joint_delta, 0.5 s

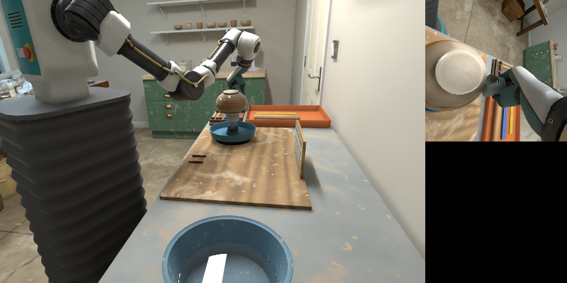R joints 43 15 81 41 -107 -85, 573 -289 176, 27 -21 -94, 4 98 -20, 0, tips 16 46 121, 22 58 125, 4 56 125, -13 51 122, -28 54 109. Torso joints 449. Base. Camera -405 -890 412, 73 58 -36, 60 -80 -5

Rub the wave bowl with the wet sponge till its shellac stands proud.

R498505505504501510500t502521489i498483493m500492496 B500500500
